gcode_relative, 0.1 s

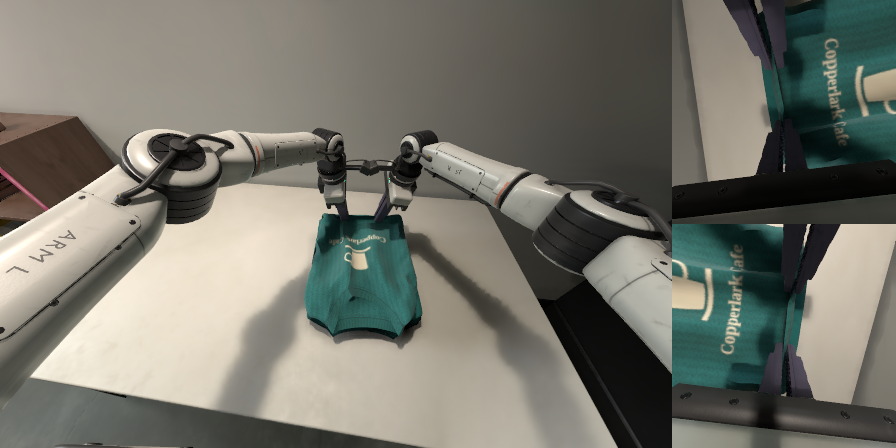R 668 -89 106, 20 18 -96, 98 2 20, 7. L 665 17 106, 21 -17 -96, -98 -2 -21, 4. Base. Camera 152 6 571, 71 5 -70, 7 -100 0

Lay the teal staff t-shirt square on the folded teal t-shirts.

T1 G91 G1 X3.3 Y0.2 Z-3.1 A0.0 B-0.3 C0.0 S7.3
T2 G91 G1 X3.2 Y0.4 Z-3.1 A0.0 B-0.5 C-0.1 S0.8
